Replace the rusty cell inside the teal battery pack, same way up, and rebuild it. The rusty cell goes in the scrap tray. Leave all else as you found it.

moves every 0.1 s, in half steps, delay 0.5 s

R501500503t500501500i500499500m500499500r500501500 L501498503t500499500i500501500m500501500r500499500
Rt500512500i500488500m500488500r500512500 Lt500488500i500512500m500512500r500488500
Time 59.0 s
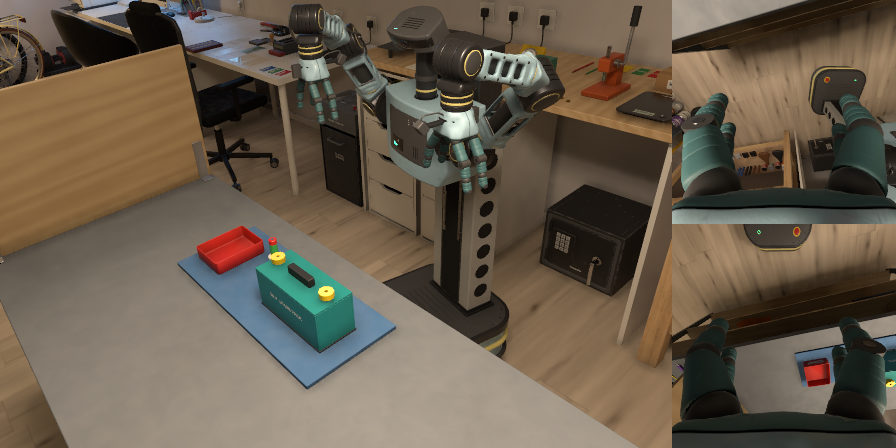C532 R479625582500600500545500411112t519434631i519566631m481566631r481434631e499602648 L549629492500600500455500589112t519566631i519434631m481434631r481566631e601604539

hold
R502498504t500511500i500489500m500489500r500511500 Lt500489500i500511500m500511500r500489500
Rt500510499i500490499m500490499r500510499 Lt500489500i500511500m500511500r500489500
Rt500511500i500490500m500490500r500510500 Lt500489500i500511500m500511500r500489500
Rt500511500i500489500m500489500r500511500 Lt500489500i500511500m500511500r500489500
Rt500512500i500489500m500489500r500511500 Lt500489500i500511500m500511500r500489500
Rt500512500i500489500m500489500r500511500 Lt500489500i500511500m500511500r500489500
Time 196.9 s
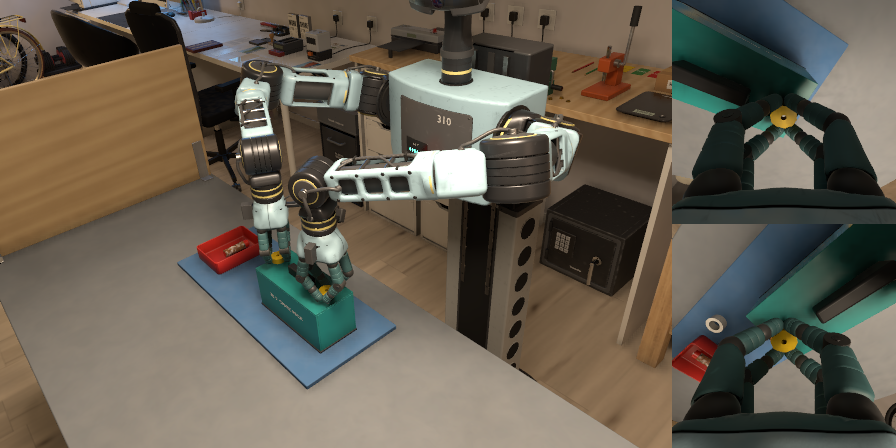C532 R459658473500600500495500400000t519492631i519507631m481509631r481492631e452595549 L484658443500600500586500450001t519508630i519490630m481493631r481508631e557591421

R502502501498642499500e507484497 L502502501498642499500i500502500m500501500r500498499
R501502503498642499500t500499500 L503502502498642499500i500501500
R501502503500644500500m500499500 L503502502500644500500t499500500r500499500e497514498
R502502501500644500500 L502502501500644500500t500501500m500499500
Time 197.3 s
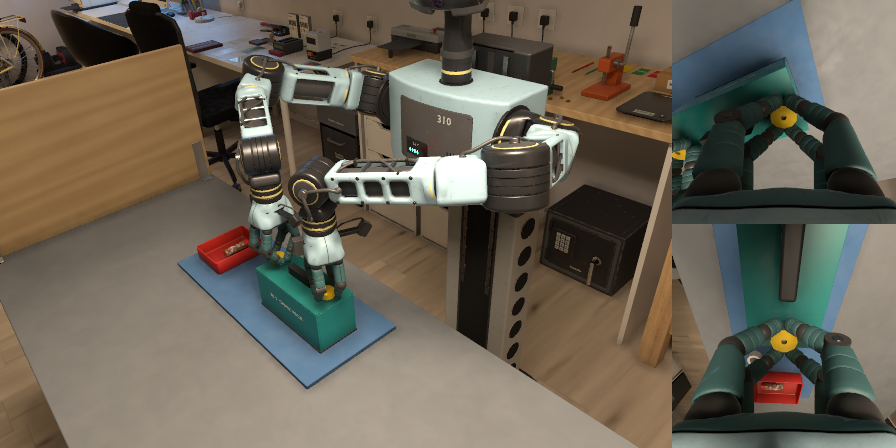C532 R459658473500600500422500437000t519492631i519508631m481509631r481492631e453593548 L484658443500600500520500402000t519508630i519491630m481493630r481508631e557594420

R502502501500644500500e512478493 L502502501500644500500
R502502501500634500500 L502502501500634500500i500500499
R502502501500596500500 L503502499500596500500r500499499
R502502501500552500500 L503502499500552500500t500499500i500501500m500501500
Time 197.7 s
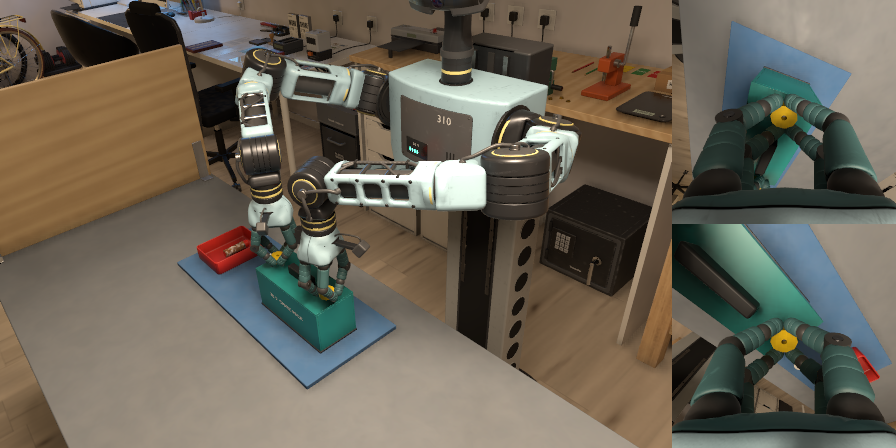C532 R459658473500600500401500516000t519492631i519508631m481509631r481492631e454590548 L484658443500600500441500419000t519508630i519491631m481493630r481508631e557596419

Rm500499499 Lt500498499i500503499m500503499r500496498
L502502501t500496499i500506498m500505498r500494497
hold
Li500505498r500494498
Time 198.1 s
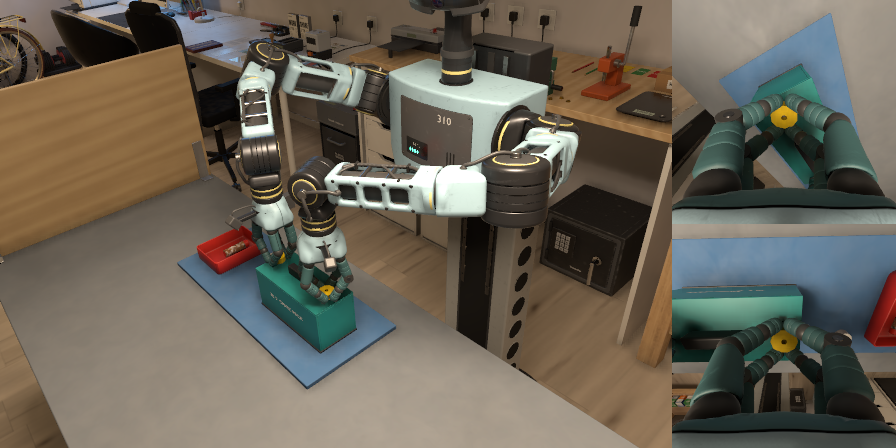C532 R459658473500600500444500583000t519491631i519508631m481509631r481492631e455586547 L484658443500600500401500488001t519508630i519491630m481493630r481508631e557599419

Ri500502500m500501500r500499500 Lt499499500i500503499m500502499r500496499
R501502503500498500500t500495500i500506500m500504500r500495500 L502502501500498500500t499505500i500497500m500496500r500502500
R501504503t500491500i500510500m500509500r500490500 L502504501t499510501i500491501m500489501r500509501
R501504503500496500500t500490501i500511501m500510501r500489501 Lt500512501i500489501m500487502r500511501
R502502501500472500500t500493500i500510500m500508500r500490500 L502502501500472500500t500511501i500489501m500487502r500512501e498492503
R502498501500428500500t500497500i500505500m500504500r500494500 L502498501500428500500t500505500i500494500m500493501r500506500
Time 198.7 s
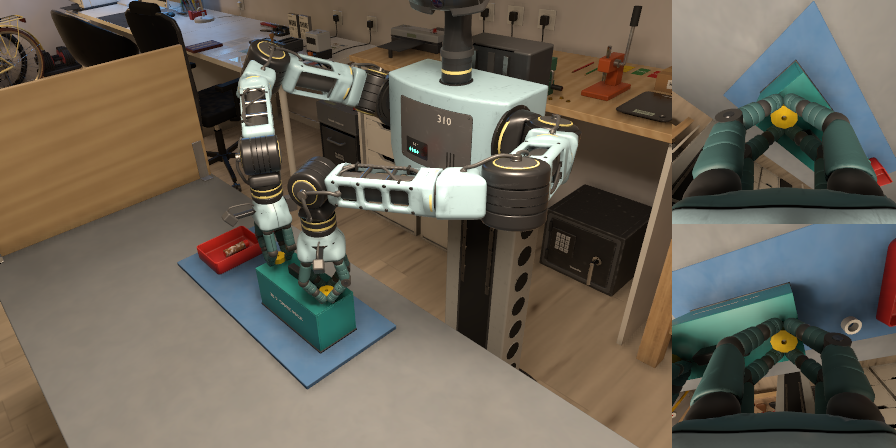C532 R459659473500600500456500590000t519491631i519508631m481509631r481492631e456585547 L484659443500600500400500502000t519507630i519492630m481494630r481508630e557600419

R502496501500388500500i500502500r500498500e493516500 L503496502500388500500i500498500m500498500
R502496501499366502500 L503496502500366500500t500499500
R502498501499360502500 L502496501498360499500e497486505
R502498501500358500500 L502498501500358500500
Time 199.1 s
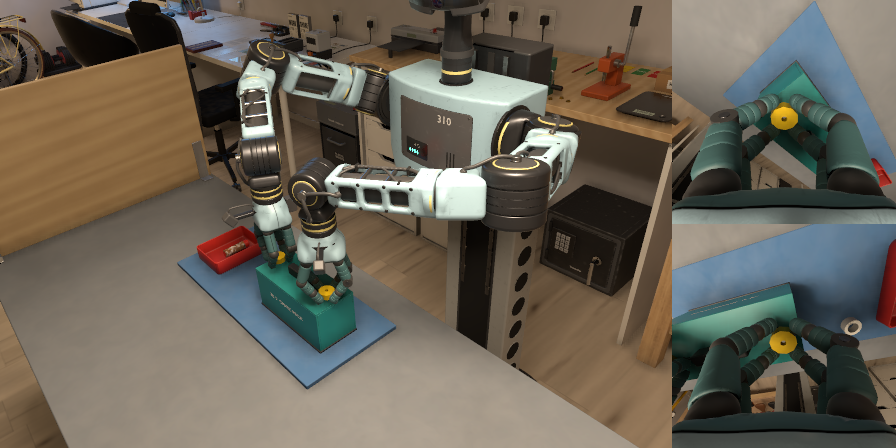C532 R459659473500600500456500590015t519484631i519515631m481516631r481485631e456586547 L484659443500600500400500501013t519515631i519486631m481486631r481514631e557600419

R502496501500358500500e493518500 L502496501500358500500e496484507
R501496503500358500500 L502498501500358500500
R503496502499358502500 L502496501500358500500e496484507
R503498502499358502500 L501498503500358500500
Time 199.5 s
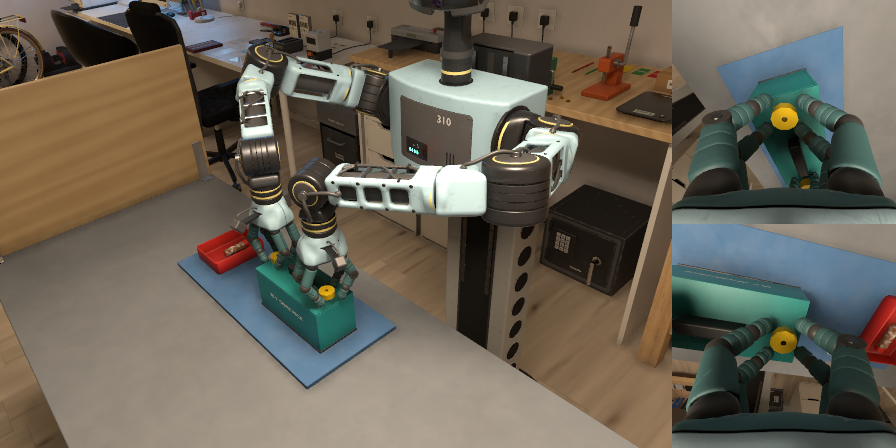C532 R459659473500600500417500555023t519481631i519520631m481519631r481480631e455588548 L484659443500600500413500451024t519520631i519480631m481480631r481520631e557598419

R502498501499358502500e497514498 L501496503500358500500e497482508
R501500503502358501500 L502498501500358500500
R501498503502358501500 L502498501500358500500
R502498501502358501500e497516498 L502498501500358500500e497484508
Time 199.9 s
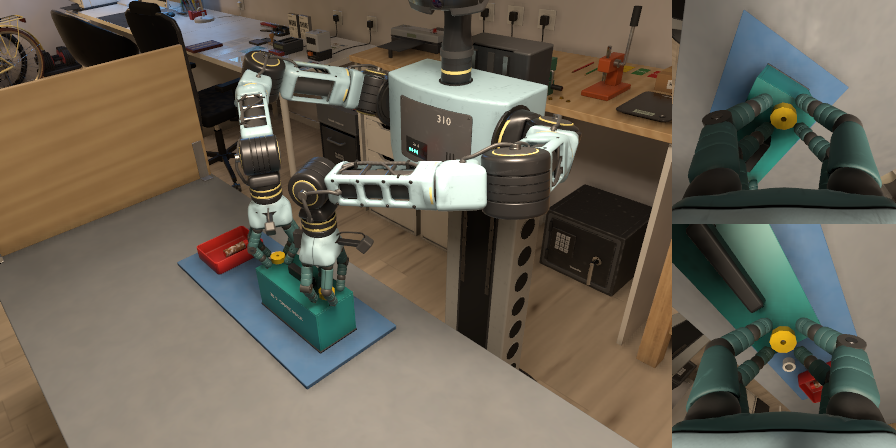C532 R459658472500600500403500475023t519481631i519520631m481520631r481480631e453591548 L484658443500600500478500403023t519519631i519480631m481480631r481520631e557595420

R502500501500358500500 L502498501500358500500
R502500501500358500500e497512498 L502498501500356500500e495480511
R502500501500358500500 L502498501500356500500
R502498501499358502500 L503500502500358500500e498480511
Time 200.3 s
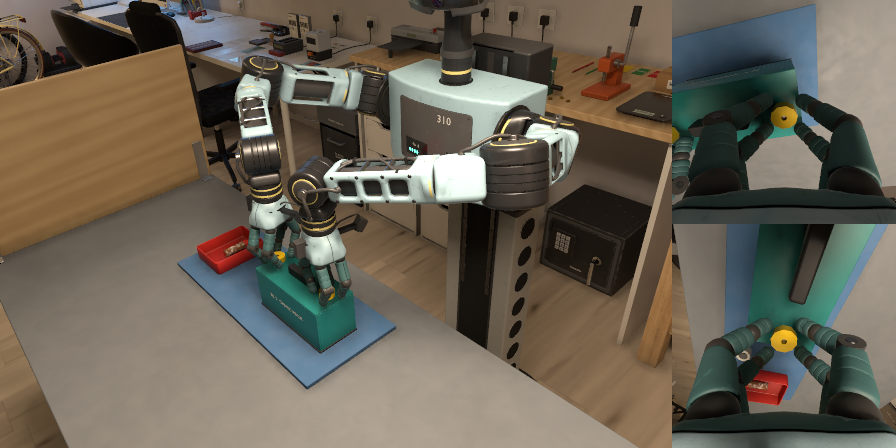C532 R459658473500600500453499412023t519481631i519520631m481520631r481480631e452594549 L484658443500600500557500418023t519519631i519480631m481480631r481520631e557593421

R502498501499356502500 L502500501500358500500
R502498501499356502500e499510497 L502500501500358500500e497478512
R502500501502358501500 L502498501500358500500
R502498501501358503500 L502498501499358502500
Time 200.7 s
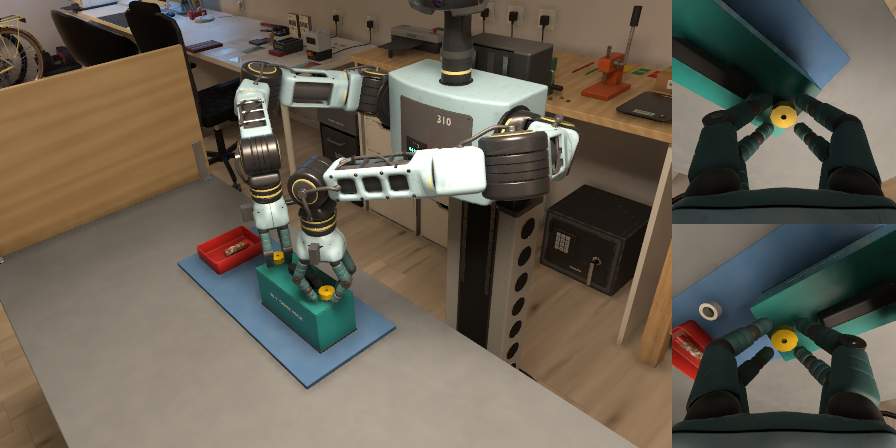C532 R459658473500600500534500406023t519481631i519520631m481520631r481480631e451596549 L484658443500600500599500487023t519519631i519480631m481480631r481520631e557590422

R502500501501358503500e499510497 L503498502500358500500e495478514
R503500502499358502500 L502498501500358500500
R502498501500358500500 L502498501500358500500e494472520
R502498501500358500500 L502498501498358499500
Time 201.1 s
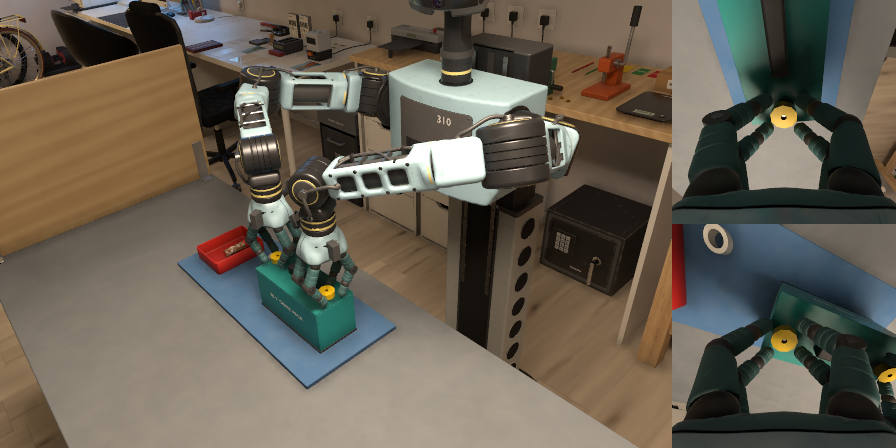C532 R459658473500600500593500463023t519481631i519520631m481520631r481480631e451599549 L484658443501600500576499565023t519519631i519480631m481480631r481520631e557586424

R502500501500382500500e501504496 L502500501498382499500
R503500502500426500500 L502498501500426500500
hold
hold
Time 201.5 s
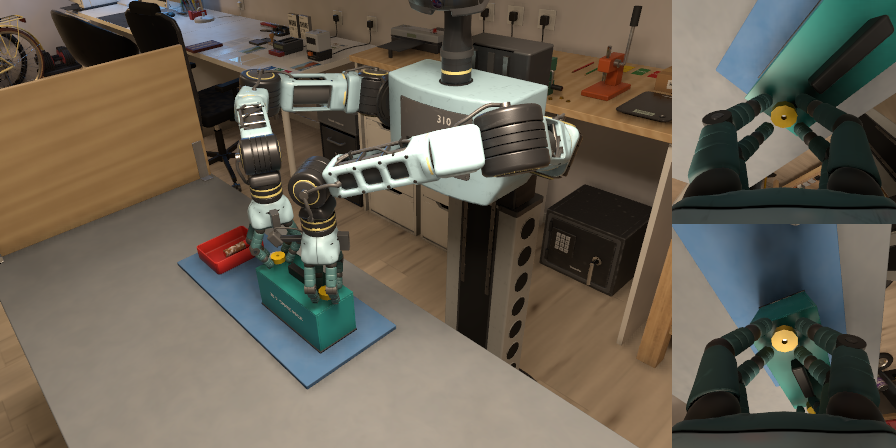C532 R459658473500600500590500544023t519481631i519520631m481520631r481480631e451600549 L484658443500600500502500600023t519519631i519480631m481480631r481520631e556582426

hold
hold
hold
hold
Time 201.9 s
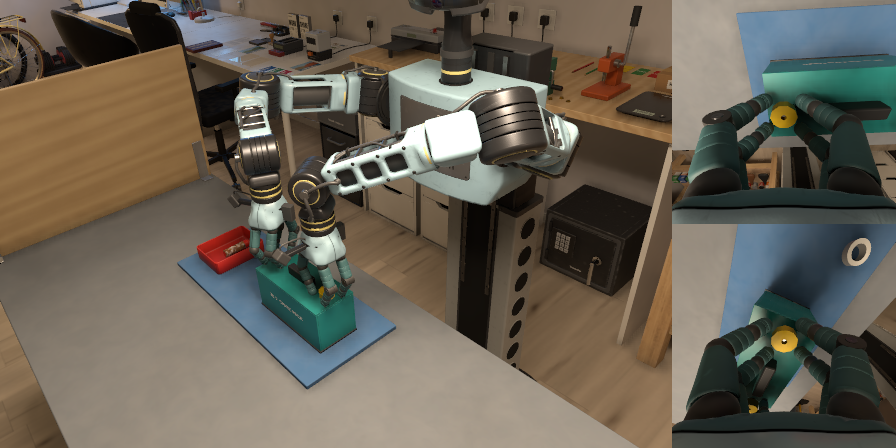C532 R459658473500600500540500592023t519481631i519520631m481520631r481480631e450601549 L484658443501600500437500578023t519519631i519480631m481480631r481520631e555579429

R501500503
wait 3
Rt500505500i500496500m500495500r500505500 Lt500494500i500505500m500506500r500495500
hold
Ri500496500m500495500r500505500 Lt500494500i500505500r500495500
Rt500505500i500496500m500495500r500505500 Lt500494500i500505500m500506500r500495500
Rt500505500i500496500m500495500r500505500 Li500505500m500505500r500495500
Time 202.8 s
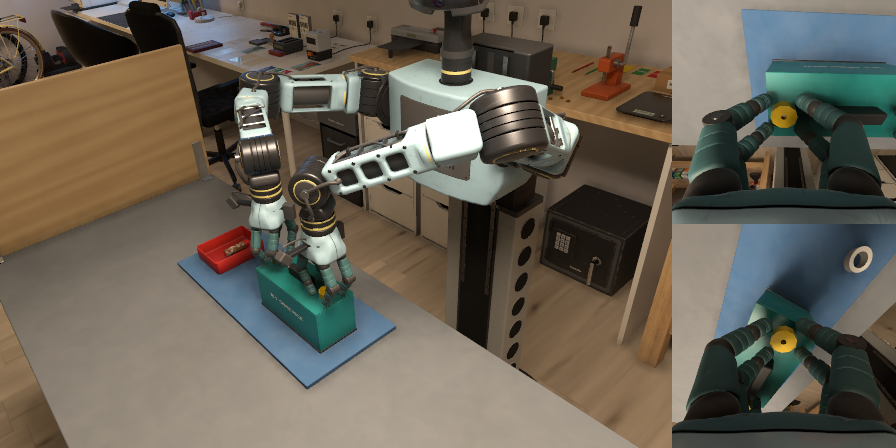C532 R459658473500600500537500593023t519481631i519520631m481520631r481480631e450601549 L484658443500600501434500575023t519519631i519480631m481480631r481520631e556579428

Ri500496500m500495500r500505500 Li500505500r500495500
Rt500503500i500496500r500499500 Lt500496498i500505498m500505498r500495498
Rt500501500i500499500m500498499r500503499 Lt500492497i500510496m500512495r500489496
R501498503499508502500t500504498i500494497m500493496r500508496 L503500502500508500500t500489495i500513494m500515493r500487494
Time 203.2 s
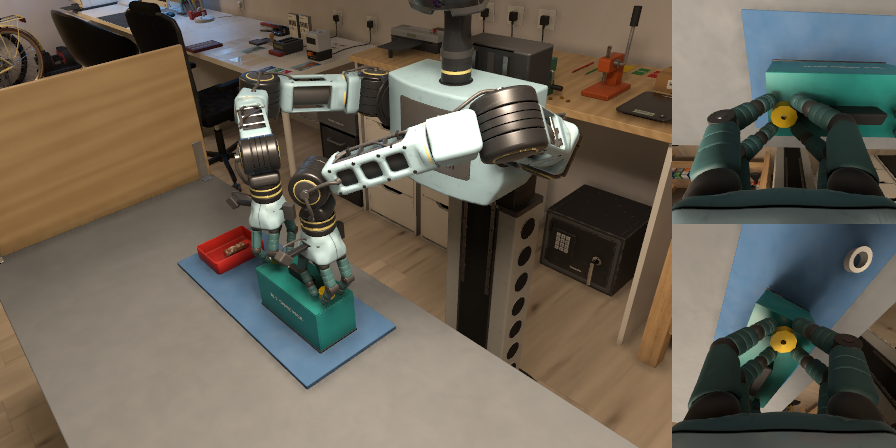C532 R459658473500600500537500593015t519485631i519516631m481515631r481485631e450601549 L484658443500600501434500575012t519513631i519485631m481486631r481515631e556579428

R501500503499546502500t500506497i500491496m500490495r500512495 L503500502500546500500t500491496i500511495
R501500503500590500500t500507497i500490496m500489495r500513495 L502500501499590502500t500494497i500509496m500509496r500491496e500516490
R501500503500626500500t500506497i500491496m500488494r500514494 L502500501499626502500t499496498i500507497m500506497r500494497
R501500503500640500500t500507497i500492496m500486494r500513494e502494497 L502502501500638500500t499497499i500506498m500505498
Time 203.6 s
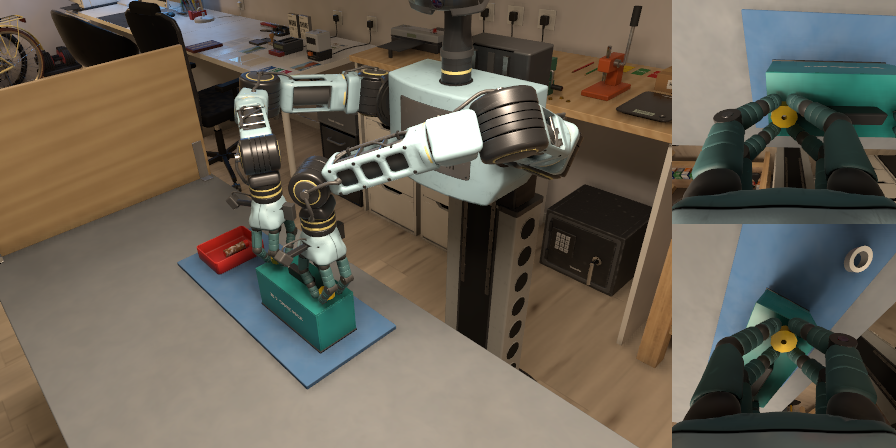C532 R459658473500600500537500593006t519490631i519512631m481511631r481487632e450601549 L484658443500600501434500575003t519509631i519490631m481489631r481510631e556579428

R501500503500644500500t500509496i500488494m500484493r500515493 L502502501500642500500i500505498r500495498
R501500503498644499500i500487494m500484492r500515493e502488497 L503502502500642500500m500504498r500495498e500526486
R499500502498644499500 L503502502500644500500t499497499
R501500503498644499500i500488494 L503502502500644500500i500504499m500503499r500496499
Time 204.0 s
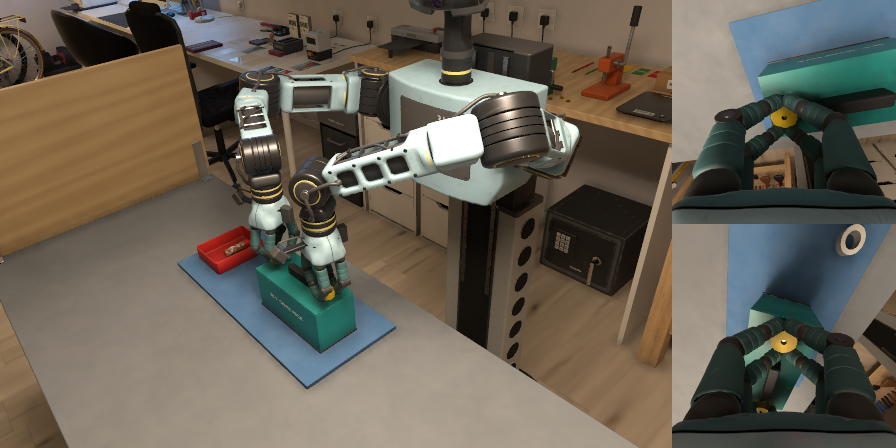C532 R459659473500600500563500577000t519493629i519507629m481508630r481492630e450601549 L484658443500600500460500592000t519506629i519492630m481494629r481508630e556580427

R501500503501644498500i500489495m500486493r500513494e503490495 L502502501500644500500t499498500r500497499e500524490
R501500503501644498500t499507497r500512494 L502502501500642500500i500503499m500503499
R501500503501644498500t499506497i500490495m500487494r500511494 L502502501500642500500t500499500i500503499m500502499r500498499
R501500503498644499500t499506498i500491496m500488495r500510495e504488498 L502504501500642500500t499500500i500501500m500501500r500499500e498522492
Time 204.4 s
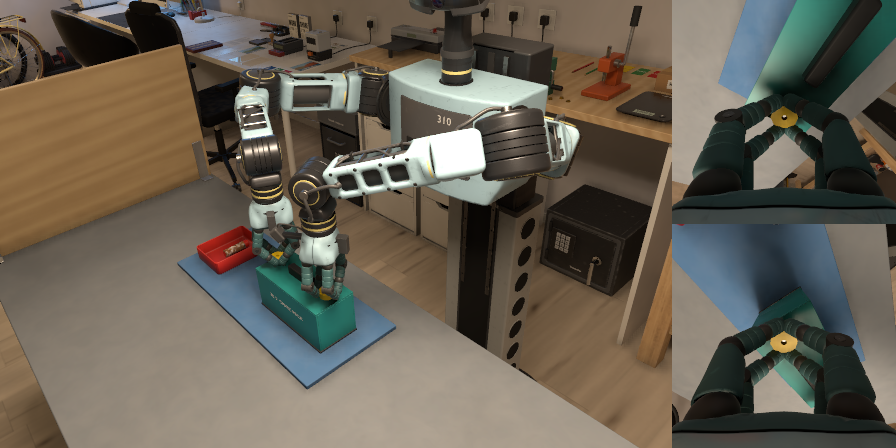C532 R459659473499600500600501505000t519494629i519506628m481507629r481494629e451600549 L484658443500600500541500591000t519506630i519492630m481494629r481508630e556584425

R501500503498644499500 L502504501500642500500m500500501r500501500
R501500503500644500500t499505498m500489495 L503502502500644500500t499501500i500500499
R501500503500644500500i500492497r500509496e505486496 L503504502498644499500i500500499m500499500e496520495
R501502503500644500500t499504498i500493497m500490496r500507497 L502504501498644499500
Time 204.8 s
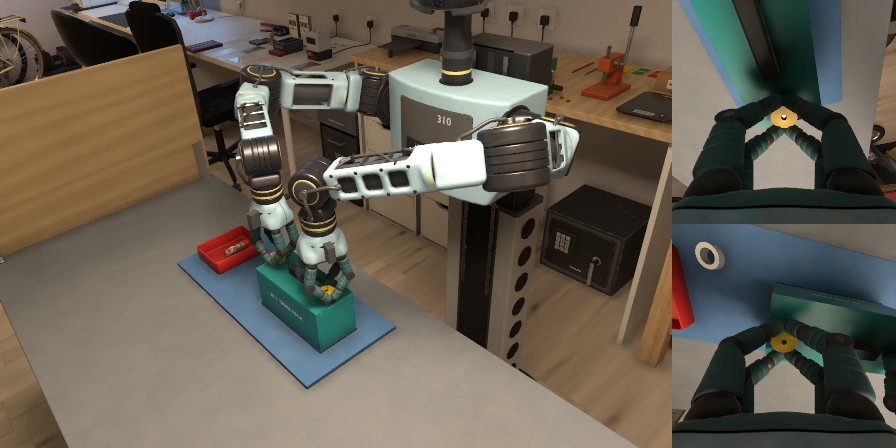C532 R459659473500600500571500430000t519494629i519507629m481507629r481494629e451598549 L484658443500600500595500530000t519506630i519492630m481493630r481508630e557588423

R501500503498644499500t500503499i500495498m500492497e507482497 L502502501500642500500i500500501m500499500e495514497
R501502503498642499500r500506498 L502502501500642500500t499500500i500502500m500501500r500499500
R501502503498642499500i500496499m500493497r500505498 L502502501500642500500t500498499i500505498m500504498r500496498
R501502503500642500500t499502499e506484494 L503504502500642500500m500505498e497516498
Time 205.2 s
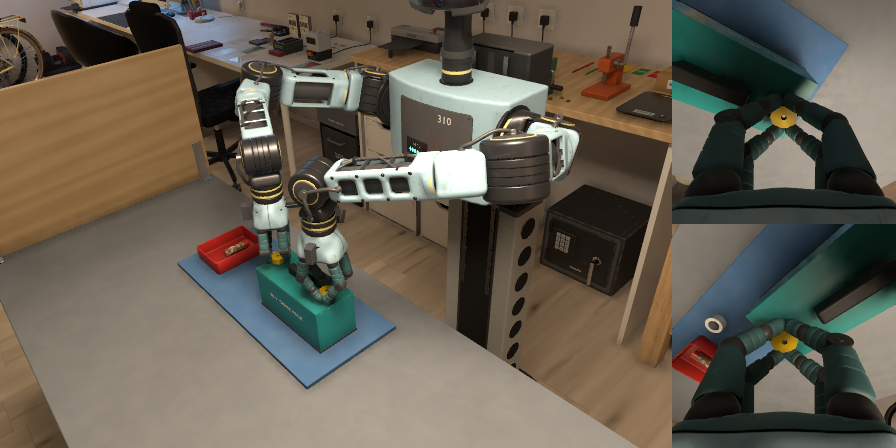C532 R459659473500600500495500400000t519494629i519507629m481507630r481494629e452596549 L484658443500600500586500449000t519506630i519491630m481493630r481509630e557591421

R501502503501644498500i500497499m500495498r500504498 L502502501500644500500m500504499r500496499
R501502503501644498500t499501500i500498500r500503499 L503502502500644500500
R501502503498644499500m500496499e508482496 L502502501500644500500t499497499i500506498m500505498r500495498e497514498
R501502503500642500500 L502502501498642499500
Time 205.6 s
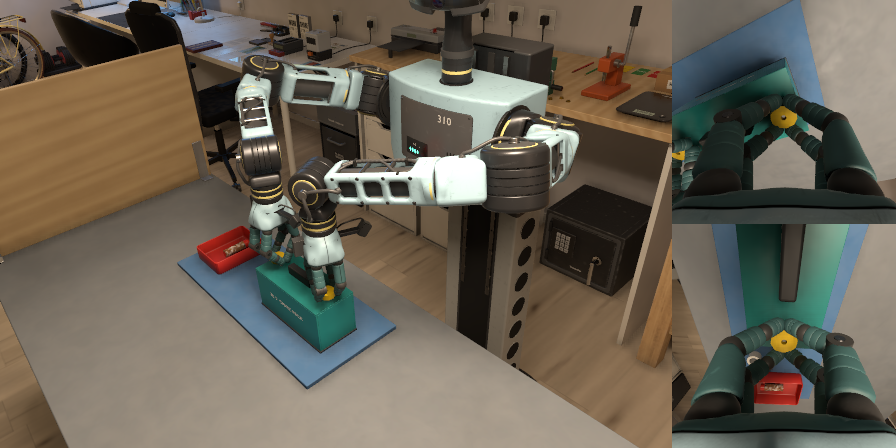C532 R459659473500600500422500437000t519494630i519507629m481507630r481494630e452593549 L484658443500600500520500402000t519506630i519491630m481493630r481509630e557594420

R501502503500642500500i500499500m500497499r500503499 L502502501500642500500t499498499i500505498m500504498r500495498
R501502503500636500500t499501499i500501500m500498499r500502499e510482492 L502502501500634500500i500504499m500503499r500496499e498512499
R501502503500598500500t499500500r500501500 L502502501500596500500t500499500i500503499m500502499r500497499
Rm500499500 L502502501500552500500
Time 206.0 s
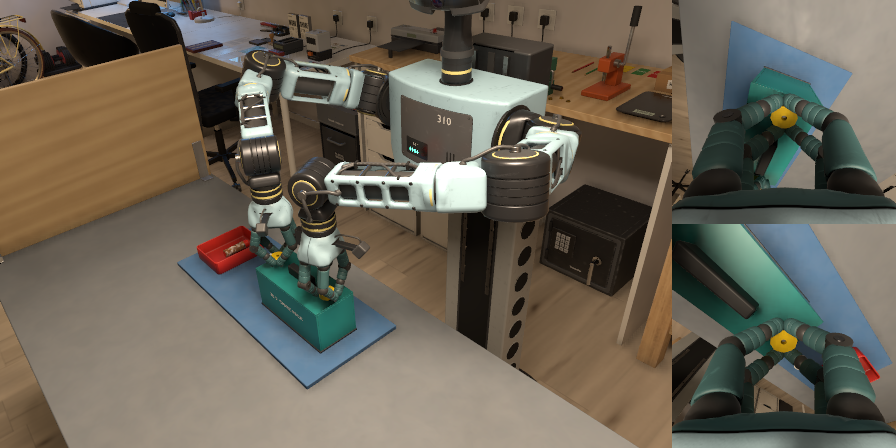C532 R459659473500600500401500516000t519493630i519507629m481507630r481493630e453591548 L484659443500600501441500420000t519506630i519491630m481494630r481509630e557597419

hold
Rm500498499r500502499 Lr500497499
Lt499500500i500501500m500501500r500498500
Rt500501500m500499500 Lm500500501r500499500
